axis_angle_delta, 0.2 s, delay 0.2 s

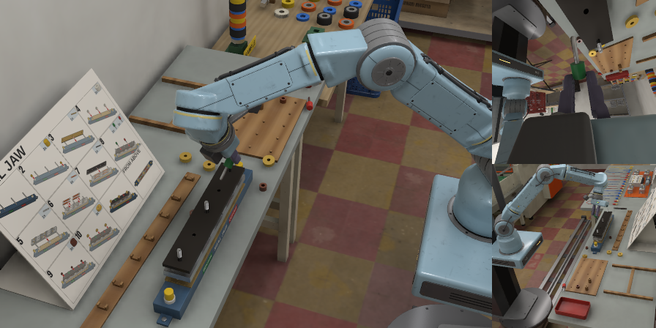R 582 195 184, -16 -45 -88, 94 -33 0, 16. Base. Camera 238 1088 1003, 25 -71 -66, -94 -33 0

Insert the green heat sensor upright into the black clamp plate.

position: 0.4 2.7 0.1; rotation: -0.49 0.10 0.87 17.4; gripper: 0.9
base: 0.0 0.0 0.0
